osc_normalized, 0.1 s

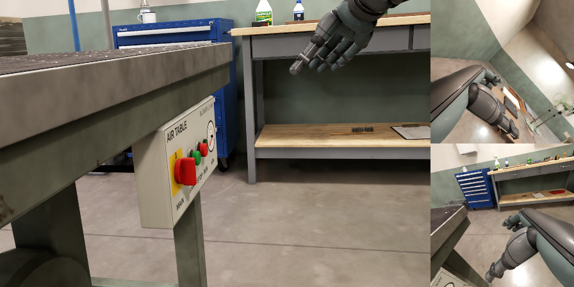R 266 -903 802, 35 -59 -73, -83 -56 5, 114, tips 18 -13 147, 25 124 148, 5 125 149, -15 125 145, -33 123 122. L 538 452 819, 99 -8 -8, -9 -99 -8, 114, tips 18 13 147, 25 -124 148, 5 -124 149, -15 -125 145, -33 -123 122. Camera 855 -293 864, -50 -83 -25, -85 53 -6

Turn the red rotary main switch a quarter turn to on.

[0.000, 0.000, -0.043, 0.000, 0.000, 0.000, -1.00, 0.000, 0.000, 0.000, 0.000, 0.000, 0.000, 0.000, 0.000, 0.000, 0.000, 0.000, 0.000, 0.000, 0.000, 0.000, 0.005, 0.002, -0.045, 0.000, 0.000, 0.000, -1.00, 0.000, 0.000, 0.000, 0.000, 0.000, 0.000, 0.000, 0.000, 0.000, 0.000, 0.000, 0.000, 0.000, 0.000, 0.000]
